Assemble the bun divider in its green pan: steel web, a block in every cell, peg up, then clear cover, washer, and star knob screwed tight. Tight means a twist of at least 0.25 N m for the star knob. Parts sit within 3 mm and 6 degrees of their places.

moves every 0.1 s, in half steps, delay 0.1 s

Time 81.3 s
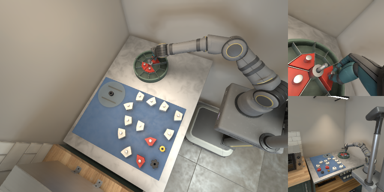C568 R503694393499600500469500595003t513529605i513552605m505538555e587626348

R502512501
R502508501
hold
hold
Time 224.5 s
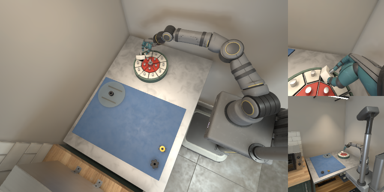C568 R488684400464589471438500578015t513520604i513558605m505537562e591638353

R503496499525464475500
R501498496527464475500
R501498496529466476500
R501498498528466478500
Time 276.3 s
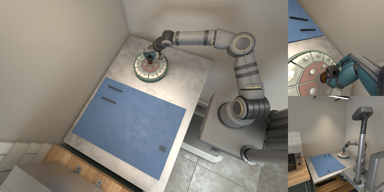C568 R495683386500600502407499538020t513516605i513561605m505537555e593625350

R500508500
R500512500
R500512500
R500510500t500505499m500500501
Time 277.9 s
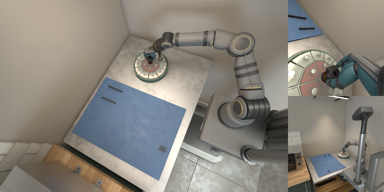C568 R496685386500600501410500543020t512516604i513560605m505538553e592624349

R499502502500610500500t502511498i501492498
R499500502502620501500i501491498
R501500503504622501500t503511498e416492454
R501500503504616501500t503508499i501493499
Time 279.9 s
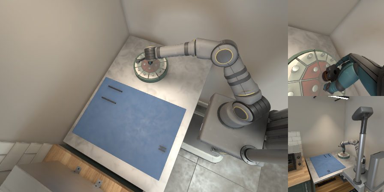C568 R496685384500600501497499600038t513504604i513574605m505537562e572616335

R541500471500484500500
R537500466498484499500i499496500
R521500463498482499500i499494501
R504500461498482499500i500492501e519482494
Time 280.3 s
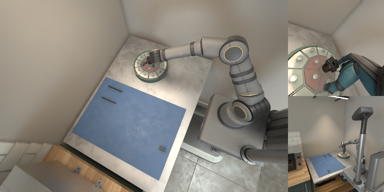C568 R501685379500600501490499599041t513504604i513579605m505537562e577610334

R488500467500482500500e507494498
R471500472500482500500i502491501
R459500484500480500500
R453502497500480500500i503498500
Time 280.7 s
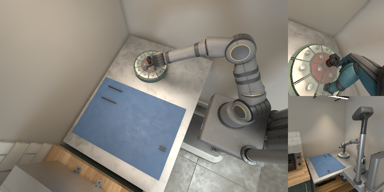C568 R502685374500600501481499598037t513504604i511571605m505537562e580607333

R456502513498480499500i503502500
R463502524498480499500i502505500
R477502532500482500500i502507500
R489502539500482500500i501509500
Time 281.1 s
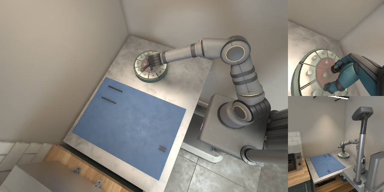C568 R495685374500600500470500595034t513505604i514566605m505537562e577611334

R508500540500482500500i500509500
R523500539500482500500i499508500
R539500530500482500500
R548500522500482500500i499505499
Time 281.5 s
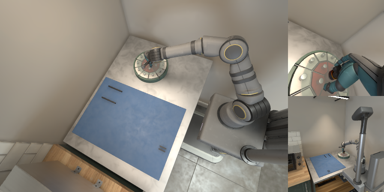C568 R494685380500600500460500592038t513505604i515573606m505537562e578612337

R552500509500484500500e551478504
R551500498500484500500i498500499
R545500485500484500500i498496500
R534500473500482500500i498493500
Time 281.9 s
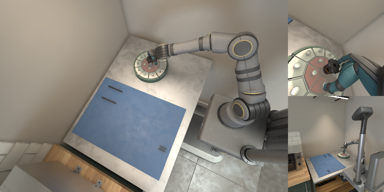C568 R501686382500600500451500587042t513504604i515581604m505537562e586609337

R516500465500482500500i498492501
R499500464500482500500i500490501
R480500464498482499500i502490502
R464500467498480499500i503491501
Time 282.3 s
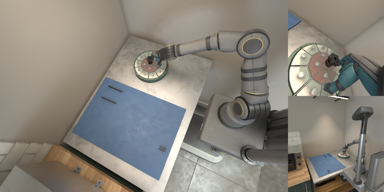C568 R506686379500600501443499582041t513504604i510578604m505537562e591606336

R452502478498478499500i503496501
R451504495500480500500i503502500
R458502512500480500500i502505500
R467502523500482500500i501507500
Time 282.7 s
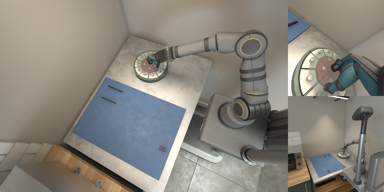C568 R500685374500600501435500576034t513505604i513565605m505537562e589607337

R481500534500482500500i500508500
R494500542500482500500i500508500
R513500544500482500500i499507500
R526500542500482500500i499506500e535524528
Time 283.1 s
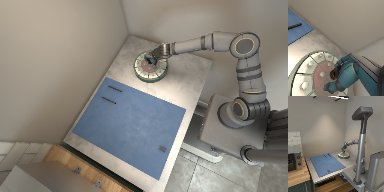C568 R496686379500600501427500568037t513505604i514571606m505537562e588612341

R539500536500484500500i498505499
R546500528500484500500
R548500514500484500500
R546500500500482500500i498496500
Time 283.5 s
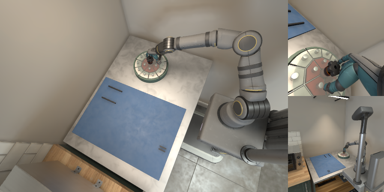C568 R501686384500600501421500561041t513504604i514580605m505537562e594615345

R536500487500482500500i498494501
R525500475500482500500i499491501
R509500465498482499500i501490501
R494500460498482499500i503489501
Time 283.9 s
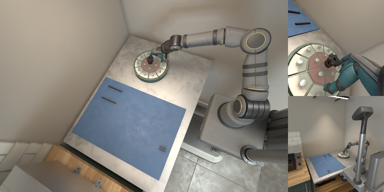C568 R507686384500600501415499553042t513504604i509580604m505537562e601615345

R476502456498480499500i503491501
R462502462500480500500i503497501
R456504479501480498500i503503501
R456504494499480497500i502507501
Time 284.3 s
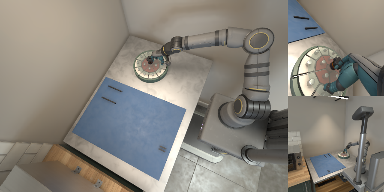C568 R506686378499600501410499544033t513505604i512564605m505537562e601615345

R463504511498480499500i501509500
R470502522498482499500i500510500
R482502523500488500500i499509499
Ri499507499
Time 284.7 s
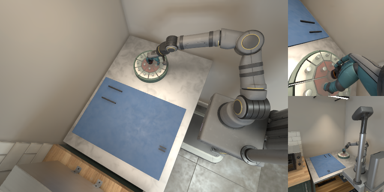C568 R500686379500600500406500534036t513505604i515570606m505537562e598621349

Ri499506499
Ri498504500
Ri498502500
Ri498500500
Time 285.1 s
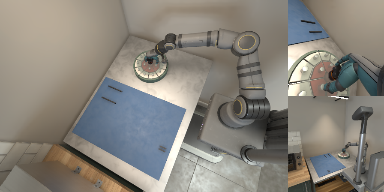C568 R498686380500600500405500531040t513504604i513578605m505537562e597623350

R501498509500498500500i499498500
R503500524500492500500i499497500
R511500537500486500500i499497500e507540517
R520500547500484500500i499496500
R532500544500484500500i499495500
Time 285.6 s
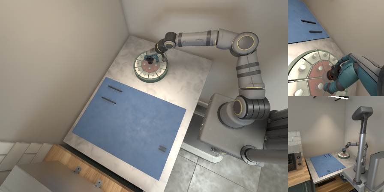C568 R498686383500600500404500528040t513504604i513578605m505537562e597626351

R539500534500484500500i499493500
R542500518500482500500i499491501
R541500503500482500500i500490501
R535500488500482500500i501490501
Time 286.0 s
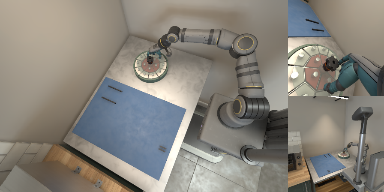C568 R504686389500600501402500519040t513504604i511578605m505537562e600631353

R525500475500482500500
R512500464500480500500i503493500
R496500454498480499500
R481502456499480497500i503500500
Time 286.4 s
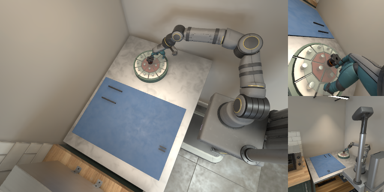C568 R509686387499600501400499509035t513505604i511568605m505537562e606632353

R471504461499480497500i503504501
R462504475499480497500i502508501
R459504491500482500500i501510500
R460502508500482500500i500511500
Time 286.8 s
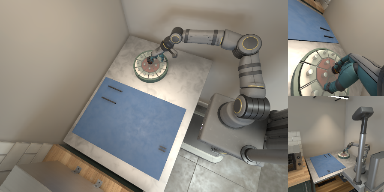C568 R506686381500600501400500498033t513505604i514565606m505537562e603633354

R465502524500482500500i499511499
R475502536500482500500i499509499
R487500546500482500500
R501500549500482500500i498503500
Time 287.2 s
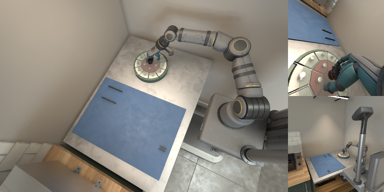C568 R500687383500600500401500488039t513505604i515575605m505537562e595638354

R513500549500484500500
R517502537500486500500i498498500
R513500523i498495500
R501500515i498493500
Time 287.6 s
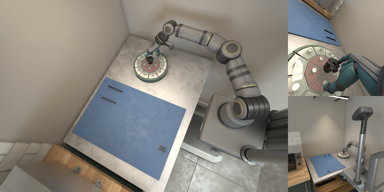C568 R501687391500600500402500478042t513504604i514581605m505537562e590642354

R486500517i498492501
R476500509i499491501
R466500489i500493501
R468498464i501498500e492500499
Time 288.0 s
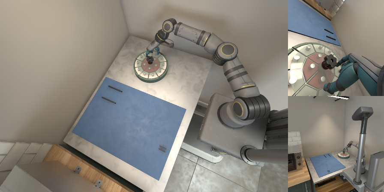C568 R500687394500600500403500476038t513504604i511574605m505537562e585643353

R476498450i501501500
R487498451i501502500
hold
hold
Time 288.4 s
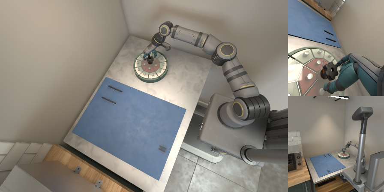C568 R495687387500600500403500476037t513505604i512573605m505537562e586642353

hold
hold
R499498497500514500500
R497496495500530500500
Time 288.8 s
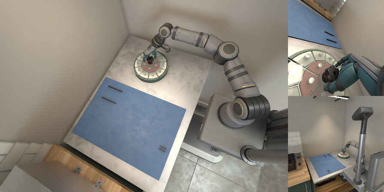C568 R495687385500600500403500477038t513505604i513573605m505537562e587642354

R497496495500552500500
R499496497500570500500
R500498500500582500500e526426483
R500500500499588502500
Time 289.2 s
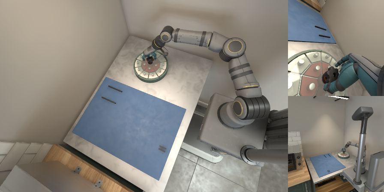C568 R495686385501600501400501506038t513505604i513573605m505537562e591636353

R500500500499590502500
R500500500499586502500t500503500i500497500
R499498502499562502500t500505500i500495500e472444463
R499500502t500505500
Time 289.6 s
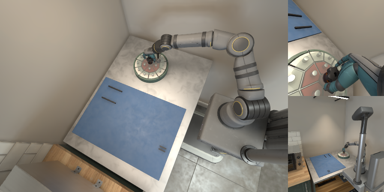C568 R495687385500600500415500553036t513506604i513572605m505537562e590622348

R499500502500514500500t500505500i500495500
R502502501t500504500i500495500
Rt500504500i500495500
R500500500500502500500t500504500i500495500
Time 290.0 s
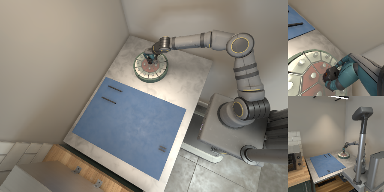C568 R495687385500600500421500561028t513511604i513566605m505537562e588619345

R500500500500512500500t500500501i500495500
R498500499500528500500t500499500i500499500
R500500500500544500500t501510499i501491499m500500499
R500498500502558501500t501517497i501486497m500500497e461478470
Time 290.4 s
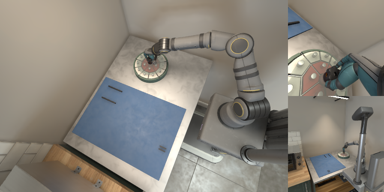C568 R495687385500600500426500568026t512511605i513562606m505537562e587617344

R499498502502566501500t502518496i502485496
R499498502502570501500t503520496i502483495m500500497
R499496502500570500500t504522495i502480494m500500497
R500496500500570500500t505526493i503478492
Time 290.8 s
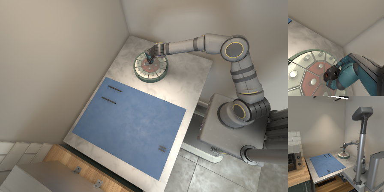C568 R495687385500600500455500589022t511514604i513560605m505537558e581614339

R502498501500570500500t505529492i503475491m500500497
R502498501502570501500t506531490i504472489
R502498501502570501500m500500498
R503496499500566500500m500500498e451536490
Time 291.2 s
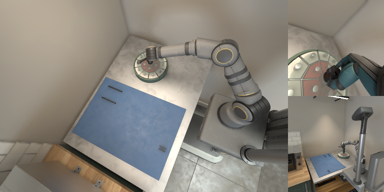C568 R495687385500600500493500600021t510515604i514560605m505537555e572616336

R503498499500548500500
Rt510530491m500501498
R503498499
hold
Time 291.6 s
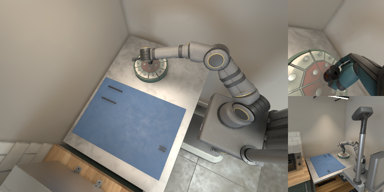C568 R495687385500600500518500598020t508516604i516560605m505537553e566621335

Rt512530490
hold
hold
R500496500t507516497i500484496
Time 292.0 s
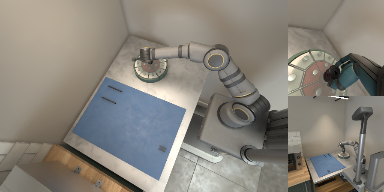C568 R495687385500600500518500598021t509516604i516560605m505538553e566621334

R500494500t499500500i500499500
R500492500t499499500i500501500
R500492500500502500500t500499500i500501500
Rt501498500i500501500
Rt501498500i500502500
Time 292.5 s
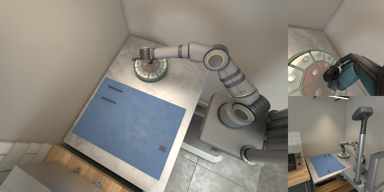C568 R495686385500600500518500598024t507513604i517562606m505538553e566621334

Rt503491500i499509500m500499504
R502500501t503491500i498514499m500500505
Rt503494500i496512499m500500505
Rt502498500i497503499m500500505
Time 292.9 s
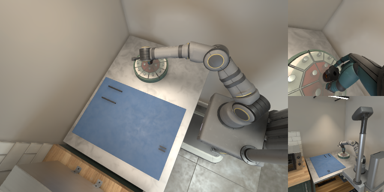C568 R495686385500600500519500598035t510507604i516571606m505537556e565621334

R502500501500492500500t502500500m500500504
R506500502500480500500i499498500m500499504
R507500504500456500500
R505500504500430500500
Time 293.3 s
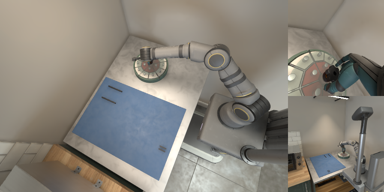C568 R495686385500600500515500599038t512505604i513574605m505537561e567620334

R501500503500408500500e573464522
R500500500500396500500
R500498500500392500500
R499498497500390500500
